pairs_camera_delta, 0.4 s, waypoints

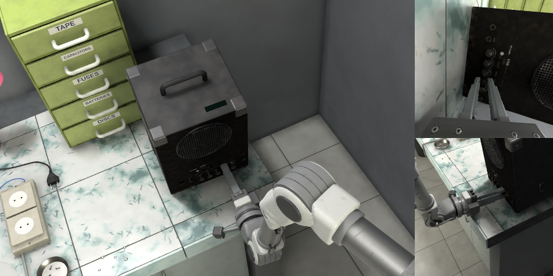R 49 86 1359, -33 -68 66, -23 -62 -75, 17. Camera 1192, -12 -59 -79

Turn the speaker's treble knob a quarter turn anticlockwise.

position x=+0 y=+0 z=+0 rotation rx=+4.8 ry=+11.5 rz=-11.1 grip=+11
